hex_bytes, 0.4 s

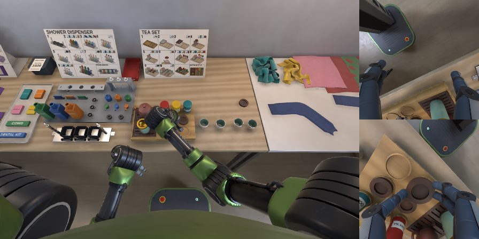R -43 807 371, 1 100 0, -67 1 -74, 48, tips 0 -32 144, 12 34 146, -12 33 146. L -229 777 186, 0 100 0, -82 0 57, 126, tips 0 75 145, 12 -74 146, -12 -74 146. Base. Head 0 62. Camera 1694, 0 88 47, 100 0 0

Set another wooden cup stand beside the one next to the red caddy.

7BF83080E800800800BC6800800800800800800800800800803804801800800800000800800800800800800800800800800800800800800
